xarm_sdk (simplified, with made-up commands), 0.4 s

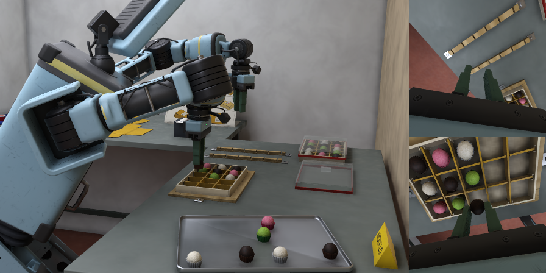R 405 -3 72, 0 0 -100, -41 -91 0, 26. L 590 305 171, 0 0 -100, 35 -94 0, 25. Base. Camera 221 -1430 458, 14 97 -22, 99 -14 1
right.set_servo_cartesian([404.9, -2.8, 71.8, 179.8, 0.2, -24.1])
right.set_gripper_position(205)
left.set_servo_cartesian([590.3, 304.9, 171.5, -179.9, 0.2, 20.7])
left.set_gripper_position(195)
base.move(0.0, 0.0, 0.0)

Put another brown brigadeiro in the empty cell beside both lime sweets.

right.set_servo_cartesian([405.6, -3.1, 67.2, 180.1, 0.1, -23.9])
right.set_gripper_position(194)
left.set_servo_cartesian([590.2, 304.5, 171.5, -179.9, 0.2, 20.7])
